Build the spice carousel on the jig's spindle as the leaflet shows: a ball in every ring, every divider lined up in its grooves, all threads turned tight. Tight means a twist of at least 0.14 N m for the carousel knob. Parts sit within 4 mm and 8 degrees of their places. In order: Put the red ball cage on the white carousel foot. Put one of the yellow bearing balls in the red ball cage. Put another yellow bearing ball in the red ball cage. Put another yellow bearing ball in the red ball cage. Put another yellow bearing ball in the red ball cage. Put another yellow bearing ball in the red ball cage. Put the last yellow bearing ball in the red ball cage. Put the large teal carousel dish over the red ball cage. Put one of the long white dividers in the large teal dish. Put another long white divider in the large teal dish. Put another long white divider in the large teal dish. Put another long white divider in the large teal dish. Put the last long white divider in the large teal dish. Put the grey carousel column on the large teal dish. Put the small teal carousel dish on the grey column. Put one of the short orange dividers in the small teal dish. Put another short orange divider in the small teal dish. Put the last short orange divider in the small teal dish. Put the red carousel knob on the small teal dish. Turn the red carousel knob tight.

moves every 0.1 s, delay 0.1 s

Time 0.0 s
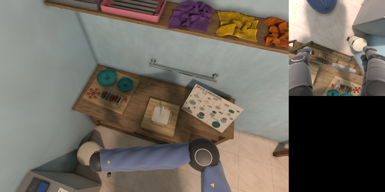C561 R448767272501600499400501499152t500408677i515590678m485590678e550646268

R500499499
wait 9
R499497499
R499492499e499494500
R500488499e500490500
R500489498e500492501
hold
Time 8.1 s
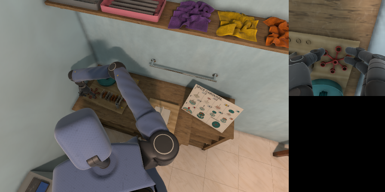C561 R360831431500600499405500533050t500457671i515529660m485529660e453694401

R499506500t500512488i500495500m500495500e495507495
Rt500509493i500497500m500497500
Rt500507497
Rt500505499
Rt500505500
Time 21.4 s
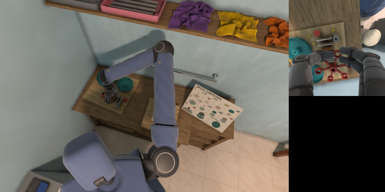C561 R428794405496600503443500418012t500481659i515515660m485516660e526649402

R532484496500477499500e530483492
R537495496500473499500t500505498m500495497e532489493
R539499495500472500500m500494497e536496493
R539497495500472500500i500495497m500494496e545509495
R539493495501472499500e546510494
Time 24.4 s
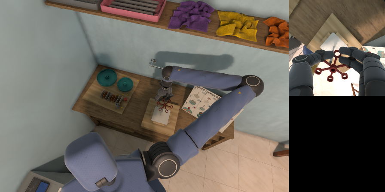C561 R536776393500600496593502537012t500481659i515515660m485516660e628659350

hold
hold
R499499499
hold
hold
R499498499500499500500
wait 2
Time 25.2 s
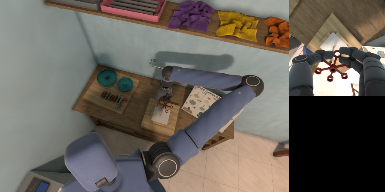C561 R536776393500600496592502538012t500481659i515515660m485516660e627659350

hold
hold
R499499498
hold
R499498498
R499498498
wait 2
R498499498
R497500497
R496501496
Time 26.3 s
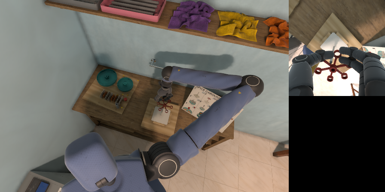C561 R535776392500600496592502538012t500481659i515515660m485516660e627659350

R495502496
R496502496
R496503496
R496503496
R496502496
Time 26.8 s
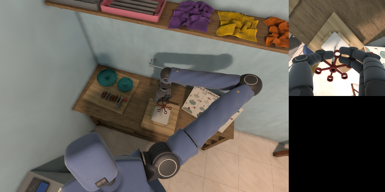C561 R533779391500600496592501538012t500481659i515515660m485516660e626659352

R497501497500499500500
R498501498
R499502499e499499500
R499504499e500500500
R499504499e501505500
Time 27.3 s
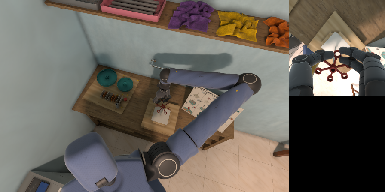C561 R533781390500600496592501539012t500481659i515515660m485516660e625658353

R500504498e504512499
R500504498e504513499
R499504499e503513500
R499504499e503512500
R499504499
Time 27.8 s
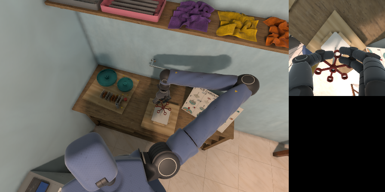C561 R533784390500600496592501539012t500481659i515515660m485516660e626663354

R499503498
hold
hold
R499497499
R499495500
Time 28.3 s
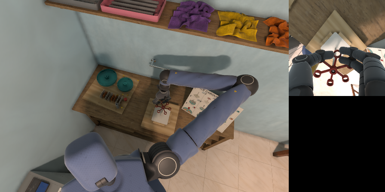C561 R533784390500600496592502539012t500481659i515515659m485516660e626664354

R499495500
hold
hold
hold
R499497499504501499500
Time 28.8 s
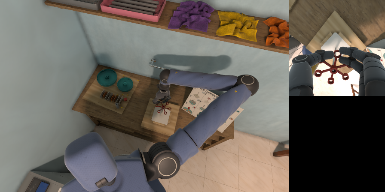C561 R533783391500600496592502539012t500481659i515515659m485516660e626663354

R499496498506502498500
R499495497506502498500
R500496498506502499500
R500498498504502499500
hold
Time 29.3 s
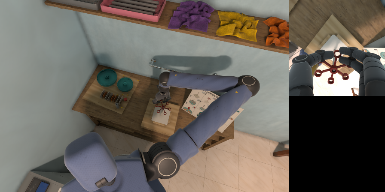C561 R533782390503600506593495535012t500481659i515515659m485516660e627663353

hold
hold
R499498499
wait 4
R499499499499500500500
R499500499
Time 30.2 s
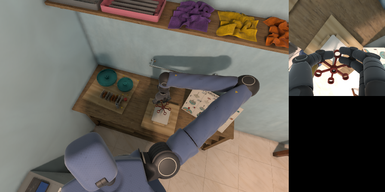C561 R533782391503600505594495535012t500481659i515515659m485516660e626663353

R499501499499500499500
R500502498
R499502498
R499503499
R499503499
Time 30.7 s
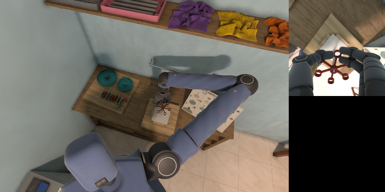C561 R533784391504600504594495535012t500481659i515515659m485516660e625663354

R499502499
hold
hold
hold
R499508498
R499519498e500509503
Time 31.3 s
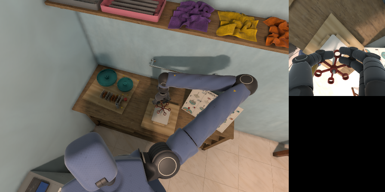C561 R533786391504600505594495535012t500481659i515515659m485516660e625664355

R499527499e499510505
R499529499e500512505
R499529498500499501500t500505498e501518503
R499527498i500496498e504526501
R500522498e506526499
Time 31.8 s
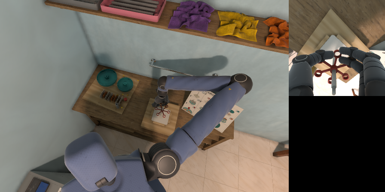C561 R533801390503600504593495536012t500481659i515515659m485516660e623672359

R500514498m500494497e506520497
R499507498e506515496
R499501499501500500500t500504499i500497499m500496498e505511496
hold
hold
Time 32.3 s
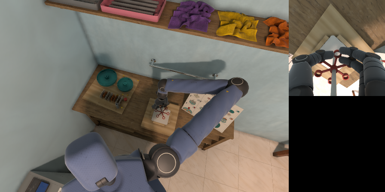C561 R533807390503600504593495536012t500481659i515515660m485516660e624678359

hold
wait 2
R499506498
R499514498
R500521499500501500500e501517501
R500525499501501500500t500504498m500495497e502523500
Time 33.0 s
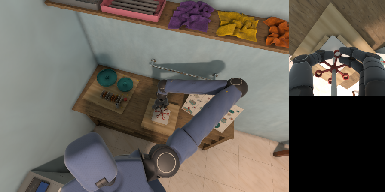C561 R533812390503600505593495536012t500482659i515515660m485517660e623682360

R500525499e499520502
R499522498i500496498e499514502
R499516498t500505497m500494497e500512501
R499509499i500495498e503512498
R500504499t500504498i500496498
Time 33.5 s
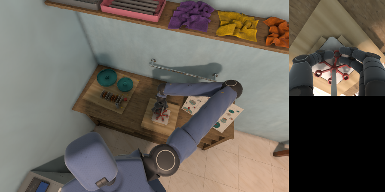C561 R533824390504600505593495535012t500482659i515515660m485517660e622689362

Rm500495497
Rt500503498i500497498
hold
R499499499
R499501499
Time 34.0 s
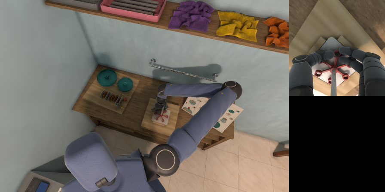C561 R533825390503600505593495535012t500481659i515515660m485516660e623690362

R499502499
R499502499
R499502499
R499503498
R499498499
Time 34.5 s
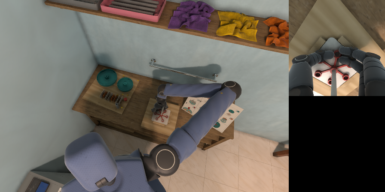C561 R533826390503600505593495535012t500481658i515515659m485516659e622691362

hold
hold
R500499498
hold
hold
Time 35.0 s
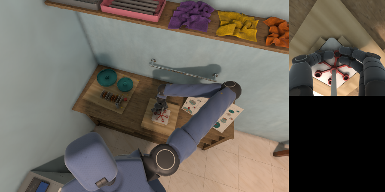C561 R533826390503600505593495535012t500481658i515515659m485516660e623691362

Rt500503499i500498499m500496498
Rt500501500i500499500m500499500
Rt500499500i500501500m500501500
Rt500498500i500502500m500502500
Rt500496500i500504500m500504500
Rt500496500i500505500m500505500
Rt500496500
Rt500498500i500503500m500502500
hold
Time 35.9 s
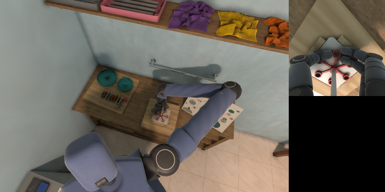C561 R533826390503600505593495535023t500476658i515521660m485522660e623691362

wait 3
R498497499
R496490499
R490484500t500501500
R474485502500497500500
R458492503499494500500i500501500
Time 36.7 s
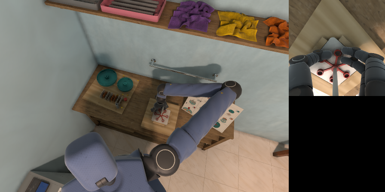C561 R530822390503600505593495536023t500476658i515521660m485522660e619689365

R448499504499493499500e454497542
R443502505499492500500e450498542
R443503505499492500500e449501538
R444503504499492500500e450503534
R444504504499492500500e449504531
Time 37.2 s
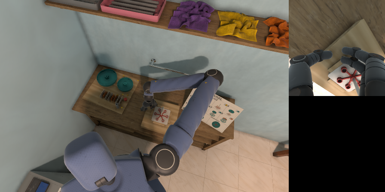C561 R502823394503600504587495549023t500476658i515522660m485522660e591688388

R442503505500492501500e448505528
R443505505500493501500e448507525
R443504505499492501500
R443503504499492501500
R443504504500492500500
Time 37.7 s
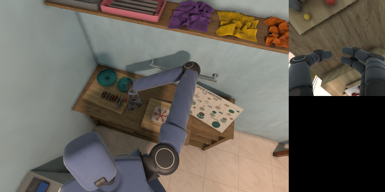C561 R471826397502600502579497561023t500476658i515522660m485522660e561691402

R445503504500493500500e448505515
R449504504500493501500e454505511
R458506504500494501500
R469509502500496500500
R482510501500498500500
